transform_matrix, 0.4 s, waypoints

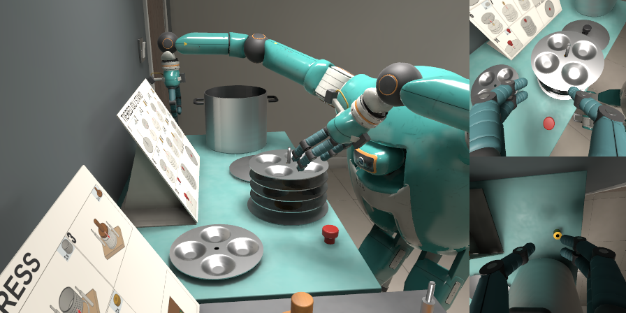R 431 -661 998, -1 5 -100, -43 -90 -4, 39, tips 0 -29 145, 12 28 146, -12 28 147. L 386 44 1050, 19 -65 -74, -98 -16 -11, 64, tips 0 41 146, 12 -39 146, -12 -40 147. Base. Camera 893 644 1356, -44 -82 -36, -88 48 -2
right matrix: 0.902 -0.431 -0.009 0.431 -0.430 -0.901 0.051 -0.661 -0.030 -0.042 -0.999 0.998; gripper: 0.039; thumb: 0.000 -0.029 0.145; index: 0.012 0.028 0.146; middle: -0.012 0.028 0.147
left matrix: 0.053 -0.981 0.189 0.386 -0.744 -0.165 -0.648 0.044 0.666 -0.107 -0.738 1.050; gripper: 0.064; thumb: 0.000 0.041 0.146; index: 0.012 -0.039 0.146; middle: -0.012 -0.040 0.147
base: 0.000 0.000 0.000

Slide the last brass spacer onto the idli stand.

right matrix: 0.828 -0.561 -0.013 0.417 -0.561 -0.828 0.001 -0.671 -0.011 0.007 -1.000 0.932; gripper: 0.040; thumb: 0.000 -0.028 0.145; middle: -0.012 0.027 0.147
left matrix: 0.053 -0.980 0.189 0.387 -0.744 -0.165 -0.648 0.046 0.666 -0.107 -0.738 1.053; thumb: 0.000 0.042 0.146; index: 0.012 -0.040 0.146
